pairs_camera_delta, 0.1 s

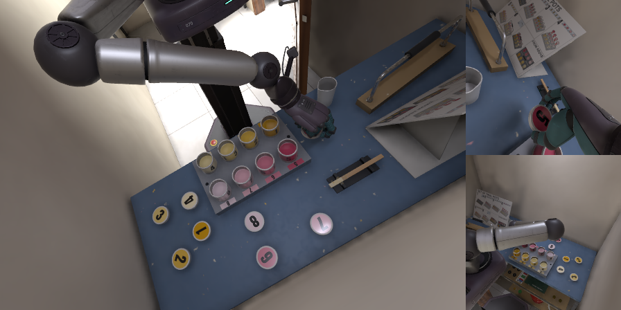R 220 -76 640, 25 41 88, 86 32 -39, 50, tips 15 14 124, 25 79 125, 5 80 125, -10 42 56, -22 41 51. Base. Camera 697, -25 -40 -88

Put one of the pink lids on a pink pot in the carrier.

position x=-57 y=+28 z=-10 rotation rx=-2.2 ry=-4.5 rz=-9.8 grip=-15 thumb thumb_x=+3 thumb_y=+31 thumb_z=-7 index index_x=-2 index_y=-17 index_z=-3 middle middle_x=+0 middle_y=-16 middle_z=-4 ring ring_x=+0 ring_y=+0 ring_z=+0 little little_x=+1 little_y=+0 little_z=+0 | base forward=+0 left=+0 turn_left=+0.0
